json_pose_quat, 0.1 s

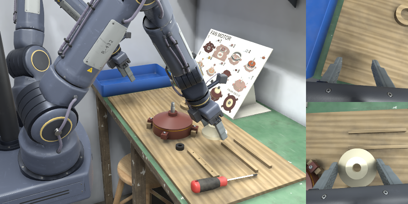R 539 -176 94, 48 2 -88, 3 -100 0, 75. L 435 292 135, 47 7 -88, 14 -99 0, 58. Base. Camera 9 -875 568, 38 83 -41, 91 -42 0
{"right": {"position": [0.539, -0.176, 0.094], "rotation": [0.004, -0.968, -0.017, -0.250], "gripper": 0.075}, "left": {"position": [0.435, 0.292, 0.135], "rotation": [0.018, -0.968, -0.070, -0.242], "gripper": 0.058}, "base": [0.000, 0.000, 0.000]}

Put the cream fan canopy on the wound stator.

{"right": {"position": [0.530, -0.142, 0.126], "rotation": [0.010, -0.968, -0.039, -0.249], "gripper": 0.066}}
